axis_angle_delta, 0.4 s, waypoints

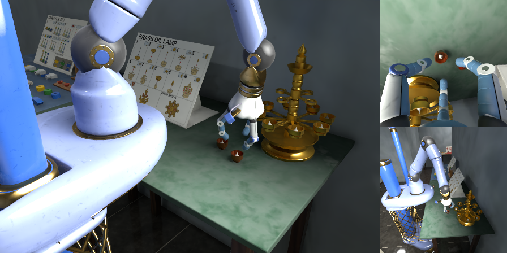R 352 -190 81, 11 19 -97, 48 85 22, 56, tips 0 -36 146, 31 18 146, -31 18 147. Base. Camera -351 -556 500, 71 55 -44, 61 -79 0

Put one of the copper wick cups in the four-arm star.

position: 0.0 0.0 -1.1; rotation: -0.75 -0.31 -0.58 0.3; gripper: 5.5; thumb: 0.0 0.0 0.0; index: 0.0 0.0 0.0; middle: 0.0 0.0 -0.1
base: 0.0 0.0 0.0
